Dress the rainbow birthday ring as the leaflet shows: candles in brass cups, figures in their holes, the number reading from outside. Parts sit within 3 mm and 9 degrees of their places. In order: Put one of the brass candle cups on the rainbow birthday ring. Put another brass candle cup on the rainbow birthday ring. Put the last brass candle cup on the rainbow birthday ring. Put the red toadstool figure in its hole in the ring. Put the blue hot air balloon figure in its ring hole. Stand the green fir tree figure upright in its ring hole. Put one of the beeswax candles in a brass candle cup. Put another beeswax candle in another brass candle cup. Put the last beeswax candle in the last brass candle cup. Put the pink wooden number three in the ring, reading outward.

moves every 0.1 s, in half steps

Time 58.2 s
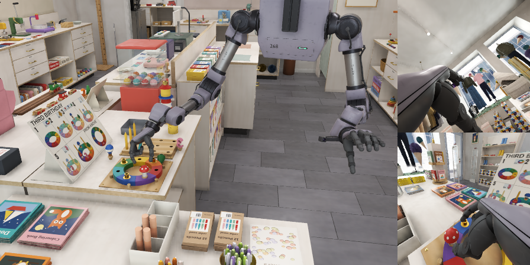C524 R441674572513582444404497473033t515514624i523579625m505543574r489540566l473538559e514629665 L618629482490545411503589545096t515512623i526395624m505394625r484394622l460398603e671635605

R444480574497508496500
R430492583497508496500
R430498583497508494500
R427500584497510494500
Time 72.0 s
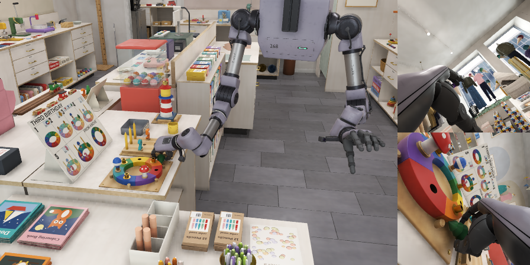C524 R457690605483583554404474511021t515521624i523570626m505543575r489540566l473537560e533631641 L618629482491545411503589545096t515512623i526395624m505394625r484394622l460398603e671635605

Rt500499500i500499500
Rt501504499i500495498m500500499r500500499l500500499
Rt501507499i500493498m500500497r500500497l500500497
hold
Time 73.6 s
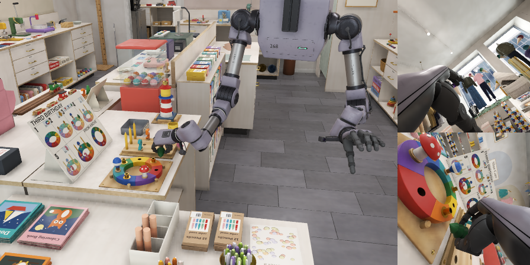C524 R457682606484580558403478504015t515525624i522565625m505544567r488542560l473538554e534632643 L618629482491545411503589545096t515512623i526395624m505394625r484394622l460398603e671635605

R499494502529482483500
R500496504529482483500
R500496504527480482500
R500498504527480482500
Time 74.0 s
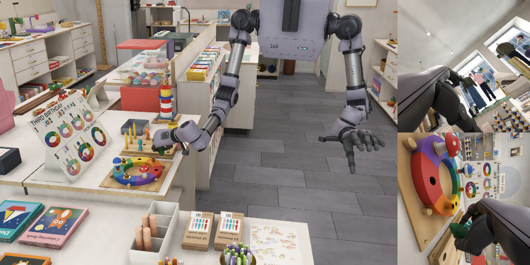C524 R457680607485569571401491487015t515525624i522565625m505544567r488542560l473538554e533632642 L618629482491545411503589545096t515512623i526395624m505394625r484394622l460398603e671635605

R500498504528480481500
R501498503528480481500
R500496504528480481500
R500496504529480483500
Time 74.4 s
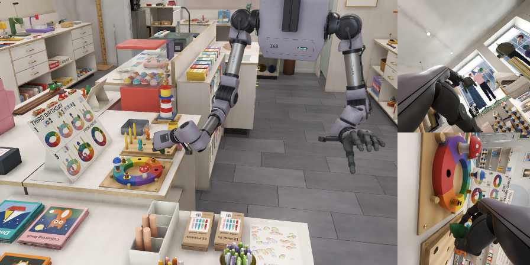C524 R457679608482555581404509473015t515525624i522565625m505544567r488542560l473538554e533631641 L618629482491545411503589545096t515512623i526395624m505394625r484394622l460398603e671635605

R498496504529480483500
R496494503530480482500
R495494502527482482500
R495494502527480482500
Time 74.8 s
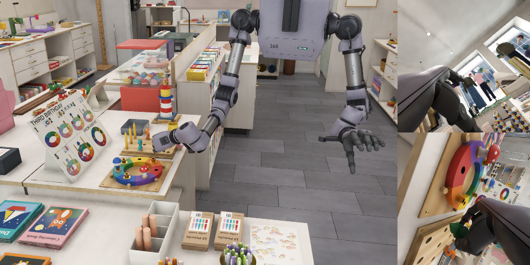C524 R456677609476540588411528463015t515525624i522565625m505544567r488542560l473538554e532631640 L618629482491545411503589545096t515512623i526395624m505394625r484394622l460398603e671635605

R496494503527480482500
R495492504530480482500
R495492504530480482500
R496492503527482482500
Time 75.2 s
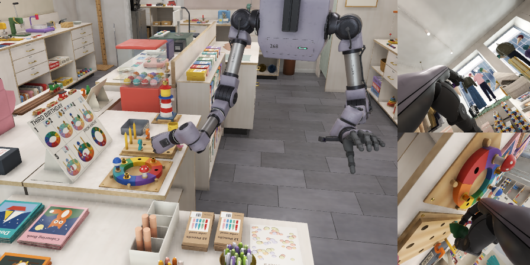C524 R455675610467525591422548459015t515525624i522565625m505544567r488542560l473538554e532630640 L618629482491545411503589545096t515512623i526395624m505394625r484394622l460398603e671635605

R496494503529482483500
R495494502529480483500
R493492501530480482500
R493492501530482482500
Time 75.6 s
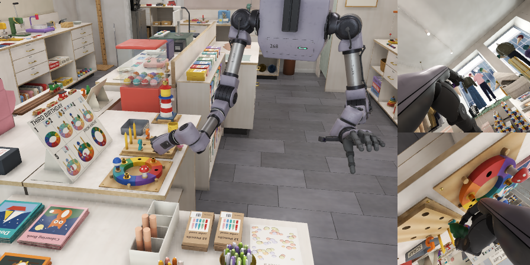C524 R454673610457511589436566461015t515525624i522565625m505544567r488542560l473538554e532630639 L618629482491545411503589545096t515512623i526395624m505394625r484394622l460398603e671635605

R491492500529482483500
R491492500527480482500
R490494502530480482500
R492494503530480482500
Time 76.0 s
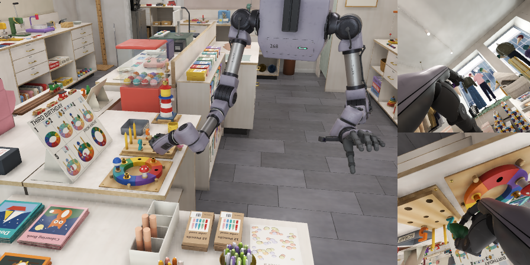C524 R451671610445499584450581468015t515525624i522565625m505544567r488542560l473538554e531630639 L618629482491545411503589545096t515512623i526395624m505394625r484394622l460398603e671635605

R491492500529482483500
R491492500529482483500
R491492500530482482500
R492494498530480482500
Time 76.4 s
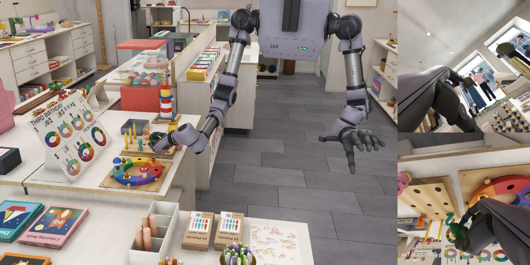C524 R449669610434490574465592481015t515525624i522565625m505544567r488542560l473538554e531630639 L618629482491545411503589545096t515512623i526395624m505394625r484394622l460398603e671635605

R492496498530480482500
R490496497529482483500
R490496497529482483500
R488496496529482483500
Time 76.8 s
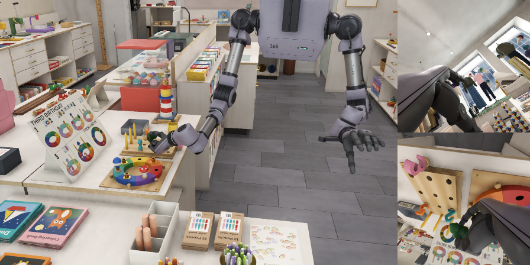C524 R447668609422485561479598498015t515525624i522565625m505544567r488542560l473538554e530630639 L618629482491545411503589545096t515512623i526395624m505394625r484394622l460398603e671635605

R490496497530482482500
R490494497529482483500
R490494497530480482500
R490496497530480482500
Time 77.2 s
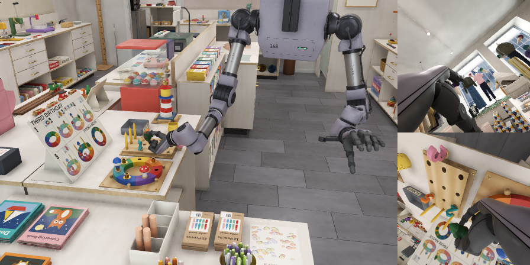C524 R444667608413485546492598517015t515525624i522565625m505544567r488542560l473538554e530630639 L618629482491545411503589545096t515512623i526395624m505394625r484394622l460398603e671635605

R490498497530482482500
R490498497529482483500
R490500497529482483500
R493500496529482483500
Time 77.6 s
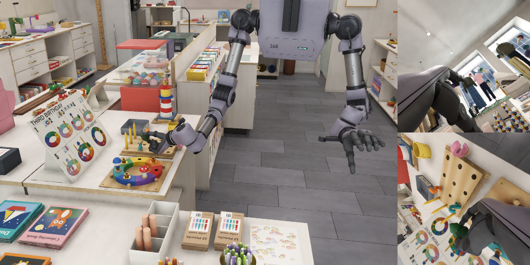C524 R442667607406488531501593537015t515525624i522565625m505544567r488542560l473538554e530630640 L618629482491545411503589545096t515512623i526395624m505394625r484394622l460398603e671635605

R491500495530482482500
R491500495530482482500
R490502497529482483500
R490502497529480483500
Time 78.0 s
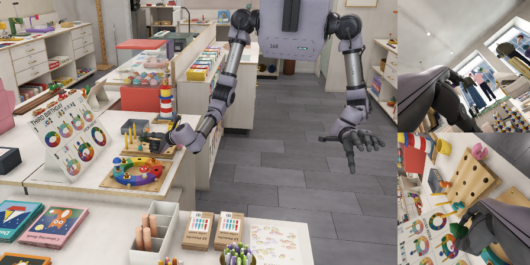C524 R440668605401496516506582556015t515525624i522565625m505544567r488542560l473538554e529630641 L618629482491545411503589545096t515512623i526395624m505394625r484394622l460398603e671635605

R491500495529480483500
R491500495531482484500
R493502496531482484500
R494504499529482483500
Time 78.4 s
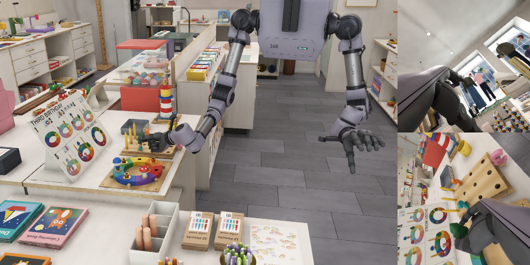C524 R438668604400507503506567574015t515525624i522565625m505544567r488542560l473538554e529630642 L618629482491545411503589545096t515512623i526395624m505394625r484394622l460398603e671635605

R496506500530482482500
R496506500532482483500
R495506497529482483500
R495506497529482483500
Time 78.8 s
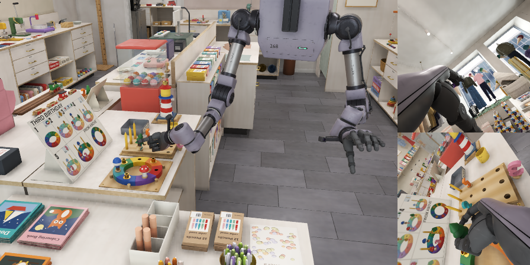C524 R437670603402520492503549587015t515525624i522565625m505544567r488542560l473538554e529631643 L618629482491545411503589545096t515512623i526395624m505394625r484394622l460398603e671635605

R495506497531482484500
R495506497532482483500
R494508499529482483500
R494510499523482485500
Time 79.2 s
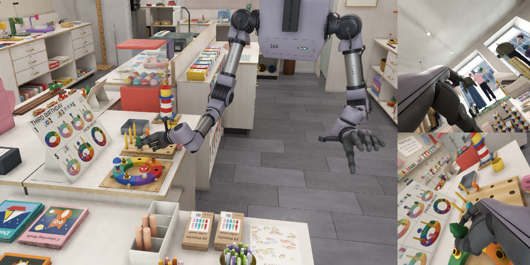C524 R436672602407535486496529596015t515525624i522565625m505544567r488542560l473538554e528631644 L618629482491545411503589545096t515512623i526395624m505394625r484394622l460398603e671635605

R497518501518480491500
R499526502509478496500
R500530504504478497500
R498524504501482498500
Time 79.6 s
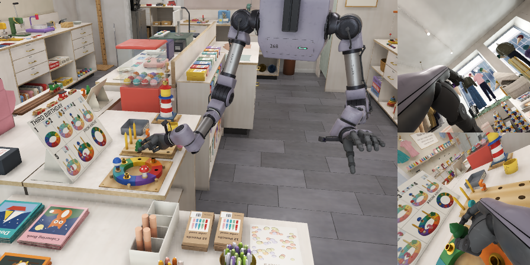C524 R436677602412541475483521596015t515525624i522565625m505544567r488542560l473538554e529632649 L618629482491545411503589545096t515512623i526395624m505394625r484394622l460398603e671635605

R499518502500486500500
hold
hold
hold
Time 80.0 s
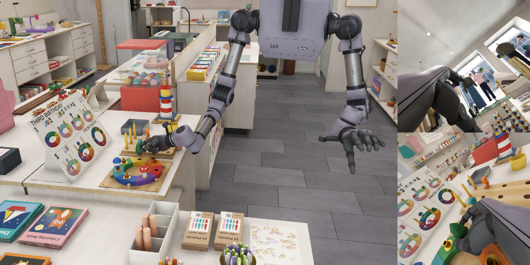C524 R435680602414541470477521595015t515525624i522565625m505544567r488542560l473538554e529633651 L618629482491545411503589545096t515512623i526395624m505394625r484394622l460398603e671635605

hold
R499502502501500503500
R499502502503500504500
R500502500503500506500
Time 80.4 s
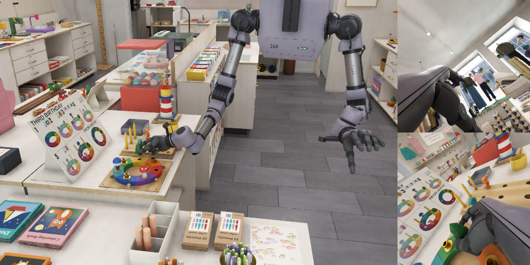C524 R435680603413540471477519595015t515525624i522565625m505544567r488542560l473538554e529633651 L618629482491545411503589545096t515512623i526395624m505394625r484394622l460398603e671635605

R500502500502500505500
R502504501502500505500
R502502501502500505500
R500502500503500506500
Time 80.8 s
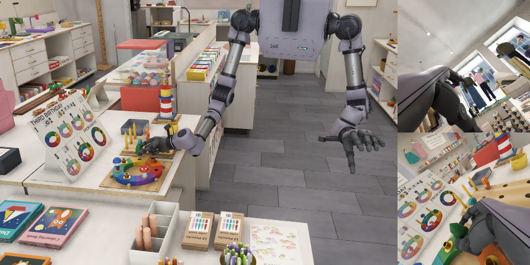C524 R436680603411536471476517596015t515525624i522565625m505544567r488542560l473538554e529633650 L618629482491545411503589545096t515512623i526395624m505394625r484394622l460398603e671635605

R500502500
R500506500501500503500
R500510500
R500510500
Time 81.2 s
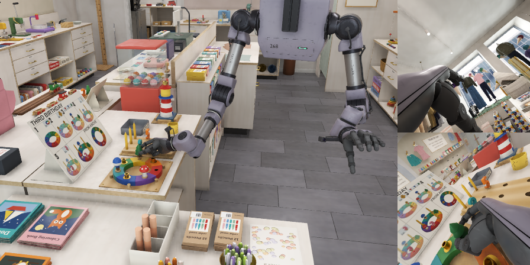C524 R435682603411535472476516596015t515525624i522565625m505544567r488542560l473538554e529632649 L618629482491545411503589545096t515512623i526395624m505394625r484394622l460398603e671635605

R500508500
R500506500
hold
hold
hold
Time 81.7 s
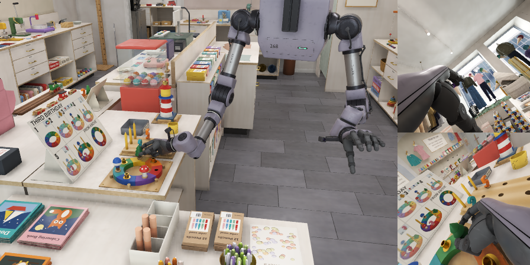C524 R435683603411535471476516596015t515525624i522565625m505544567r488542560l473538554e529632648 L618629482491545411503589545096t515512623i526395624m505394625r484394622l460398603e671635605

R500504500
R500508500
R500510500
R500508500t500503500m500500501
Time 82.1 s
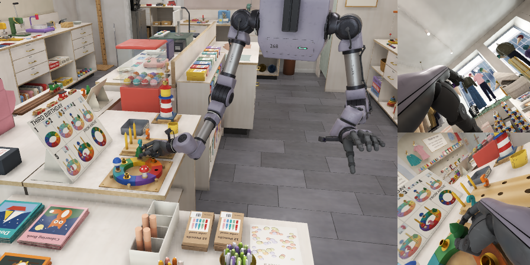C524 R435684603411535471475516596015t515525624i522565625m505544567r488542560l473538554e528632647 L618629482491545411503589545096t515512623i526395624m505394625r484394622l460398603e671635605

R500506500t500501500i500499500m500500501
Rt500499500i500501500m500500499
Rm500500499
Rt500499500i500501500
Rt500499500i500501500
Rt500497500i501503500
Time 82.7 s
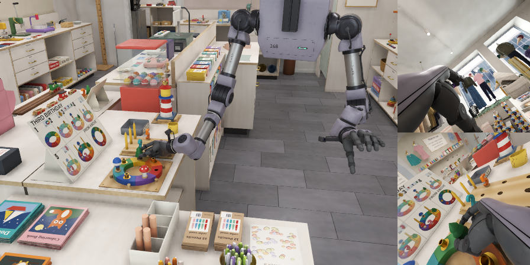C524 R435685603411535471476516596019t516523624i522567625m505544567r488542560l473538554e528632647 L618629482491545411503589545096t515512623i526395624m505394625r484394622l460398603e671635605

Rt500494500i501508500m500500502r500499502l500500502
Ri501508500m500499505r500499504l500499503
Rt499498500i500504500m500499505r500499504l500499504
Rm500500504r500499503
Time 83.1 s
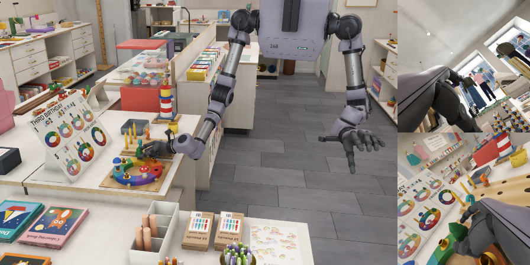C524 R435685603411535471476516596027t515518624i523575625m505543572r489540564l473537558e528632647 L618629482491545411503589545096t515512623i526395624m505394625r484394622l460398603e671635605

Rt500501500r500500502l500500502
Rm500500502
Rr500500501l500500501
Rl500500501
R502498501t500498500i500502500l500500501
R513494505t500497500i500503500
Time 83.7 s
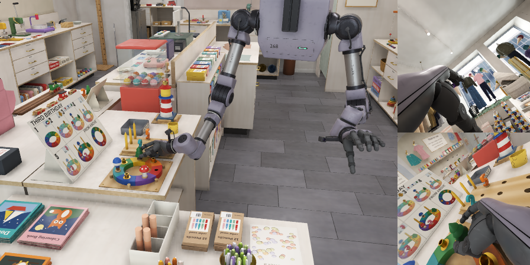C524 R436684603411535471476516596027t515518624i523576626m505543574r489540566l473537560e528632647 L618629482491545411503589545096t515512623i526395624m505394625r484394622l460398603e671635605

R528488510t500501500i500498500
R546482519497502501500t500505500i500495500
R549478523493504505500
R531480523482510509500t500504500i500495500
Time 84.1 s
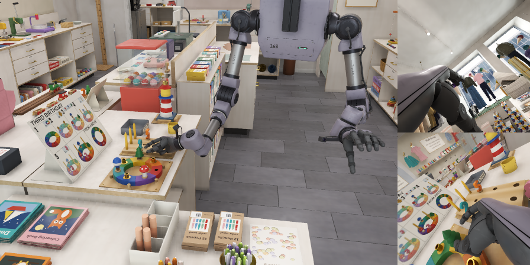C524 R445681607410533472477519596021t515521624i523572625m505543574r489540566l473537560e535635655 L618629482491545411503589545096t515512623i526395624m505394625r484394622l460398603e671635605

R506482519474514511500t500504500i500495500
R487482516469518513500
R484484519468518515500t500503500
R485486517466518514500i500497500l500500499
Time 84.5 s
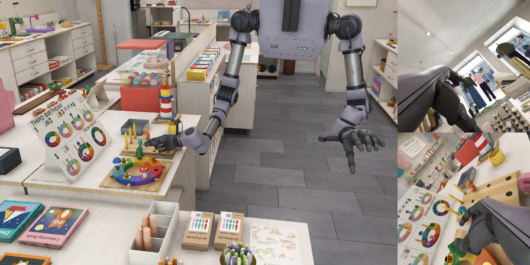C524 R442676611404518478486538591016t515525624i522567625m505543574r489540566l473537560e535636657 L618629482491545411503589545096t515512623i526395624m505394625r484394622l460398603e671635605

R486488518466518514500t500506499i499493498m500500497r500500497l500500498
R485486515469516513500t500501500i500500501m500501500r500500501l500500499
R485486517469516513500i500502500m500500501r500500501l500500501
R486488518467518512500l500500501
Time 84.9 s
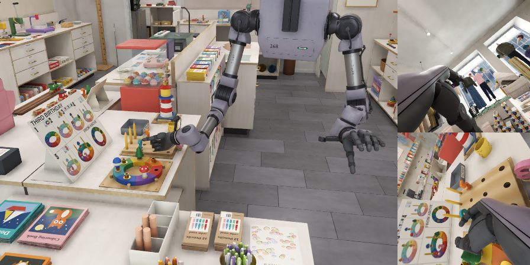C524 R439673615401504487492558581013t515527624i522566625m505544574r489540566l473537559e533635658 L618629482491545411503589545096t515512623i526395624m505394625r484394622l460398603e671635605

R489488517469518513500i500501500
R489490517468518515500
R488490519468518515500
R488490519468518515500
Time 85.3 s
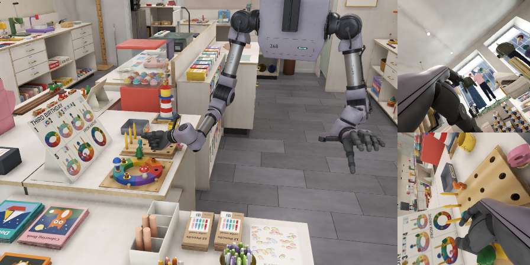C524 R437670619400492501494575566014t515526624i522566626m505543574r489540566l473537559e531635659 L618629482491545411503589545096t515512623i526395624m505394625r484394622l460398603e671635605

R491490518468518515500
R492492516469516513500
R491492518468516515500
R488490519468518515500
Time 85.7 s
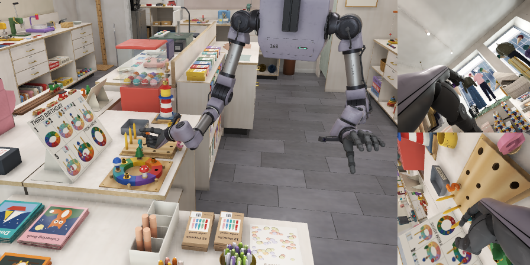C524 R435668624403483517492588547014t515526624i522566626m505543574r489540566l473537559e529634660 L618629482491545411503589545096t515512623i526395624m505394625r484394622l460398603e671635605

R489490517469518513500
R490492515469518513500
R493494514468518515500
R493494514469518516500
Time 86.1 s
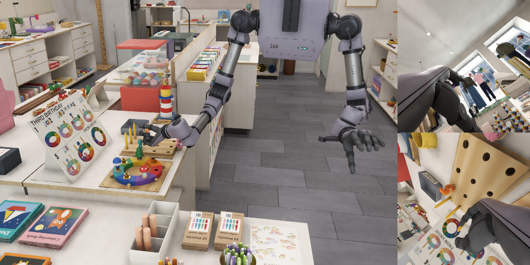C524 R434666627408478534487595527014t515526624i522566626m505543574r489540566l473537559e526634660 L618629482491545411503589545096t515512623i526395624m505394625r484394622l460398603e671635605

R493496514469516516500
R493496514468518515500
R493496514468518515500
R492494512469518516500
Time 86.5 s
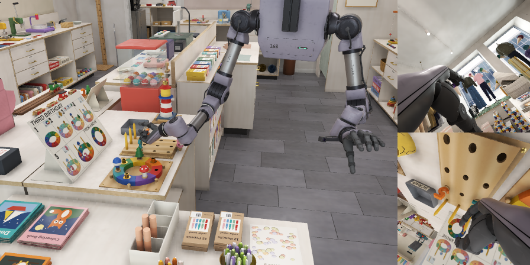C524 R432666631417478550478597507014t515526624i522566626m505543574r489540566l473537559e524633661 L618629482491545411503589545096t515512623i526395624m505394625r484394622l460398603e671635605

R493496514469518516500
R493496514469518516500
R493496514469516516500
R493496510468518515500
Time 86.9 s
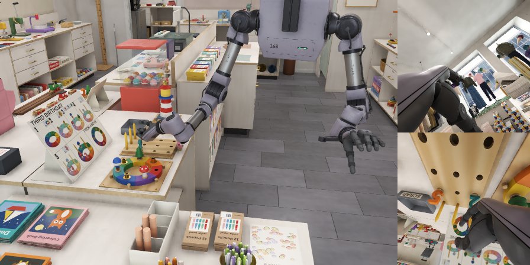C524 R431665635426481565467594489014t515526624i522566626m505543574r489540566l473537559e522632662 L618629482491545411503589545096t515512623i526395624m505394625r484394622l460398603e671635605

R493498510468518515500
R492498507468518517500
R492500507471518517500
R495500506469518516500
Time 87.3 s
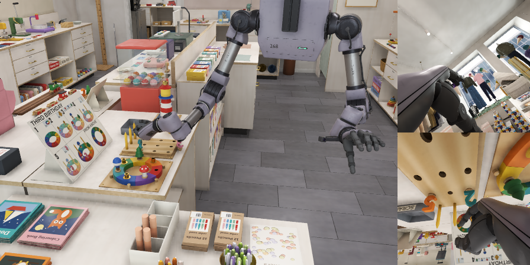C524 R430665637438489578453585474014t515526624i522566626m505543574r489540566l473537559e520631662 L618629482491545411503589545096t515512623i526395624m505394625r484394622l460398603e671635605

R492498507469518516500
R493498510469518516500
R492498507469518516500
R493498505469518516500
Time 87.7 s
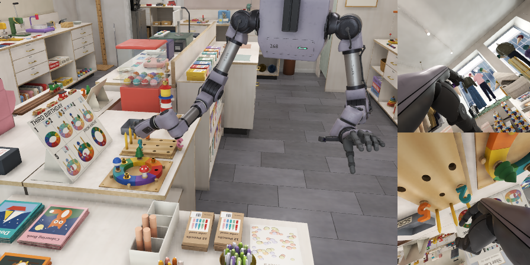C524 R429665639450501586439571464014t515526624i522566626m505543574r489540566l473537559e518631663 L618629482491545411503589545096t515512623i526395624m505394625r484394622l460398603e671635605

R493498505469518516500
R491498504471518517500
R489498503470518518500
R490498502468518517500
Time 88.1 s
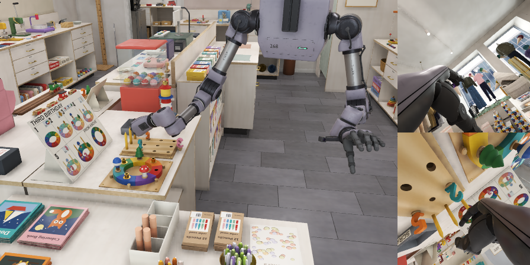C524 R427665640461515591426553459014t515526624i522566626m505543574r489540566l473537559e515630664 L618629482491545411503589545096t515512623i526395624m505394625r484394622l460398603e671635605

R491498500469518516500
R491498500471518517500
R491496500471520517500
R490496502469520516500
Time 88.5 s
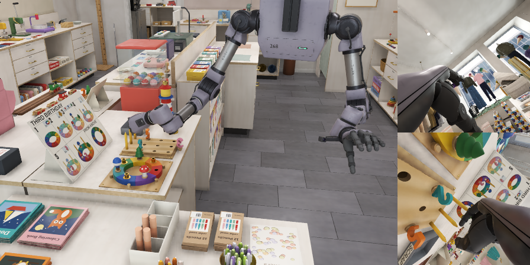C524 R426665640471531591415535461014t515526624i522566626m505543574r489540566l473537559e513629664 L618629482491545411503589545096t515512623i526395624m505394625r484394622l460398603e671635605

R488496501469518516500
R489498499468518517500
R489496499470518518500
R488494498471520517500
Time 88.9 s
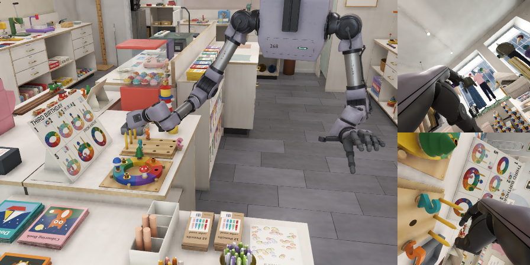C524 R424665640477547585407515467014t515526624i522566626m505543574r489540566l473537559e511627665 L618629482491545411503589545096t515512623i526395624m505394625r484394622l460398603e671635605

R486494497471520517500
R487494495471520517500
R488494496471518517500
R488494496471518517500
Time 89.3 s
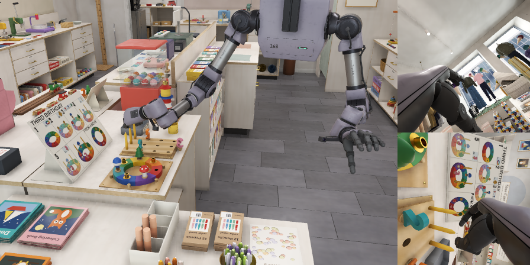C524 R421664638482562577402497479014t515526624i522566626m505543574r489540566l473537559e509626665 L618629482491545411503589545096t515512623i526395624m505394625r484394622l460398603e671635605

R486494497471520517500
R486494497471520517500
R490494497475516514500
R494496499480512512500
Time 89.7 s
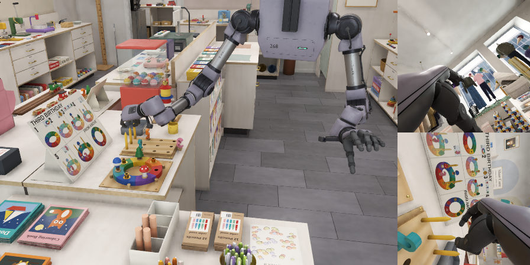C524 R419664637484574565401484494014t515526624i522566626m505543574r489540566l473537559e507625666 L618629482491545411503589545096t515512623i526395624m505394625r484394622l460398603e671635605

R496498500487508507500
R496500498494504503500
hold
R500500500
hold
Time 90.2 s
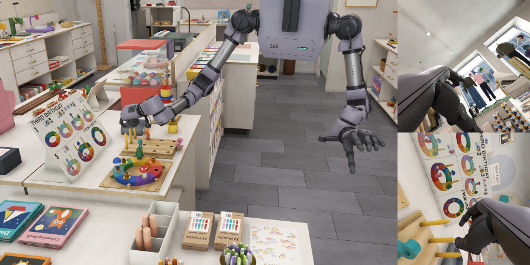C524 R418664637484576563402481498014t515526624i522566626m505543574r489540566l473537559e506625666 L618629482491545411503589545096t515512623i526395624m505394625r484394622l460398603e671635605

R501502503
R498512508
R497522519
R496528525
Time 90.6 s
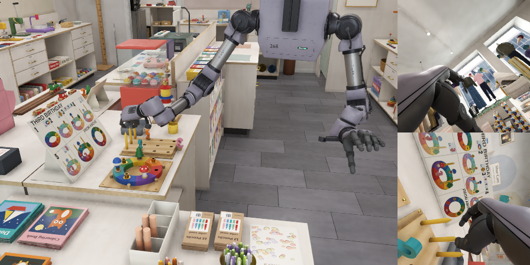C524 R418666639484576563402481498014t515526624i522566626m505543574r489540566l473537559e507625668 L618629482491545411503589545096t515512623i526395624m505394625r484394622l460398603e671635605

R495530527
R494530524
R495530522t500501500i500498500
R496524521t500503499i500497499
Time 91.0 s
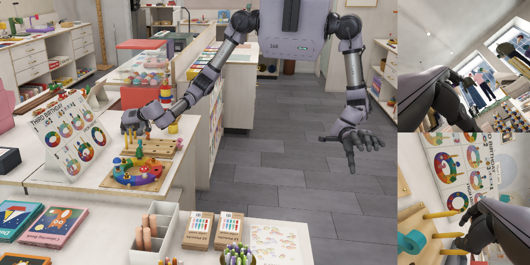C524 R417672644484576563402481498013t515526624i522566626m505543574r489540566l473537559e507625670 L618629482491545411503589545096t515512623i526395624m505394625r484394622l460398603e671635605

R497520519t500507499i499493498m500500498r500500498l500500498
R499512511t500499500i500501500m500501500r500501500l500500501
Rt500501500i500498500m500500499r500500499l500501500
Rt501505499i500494499m500500498r500500498l500501498
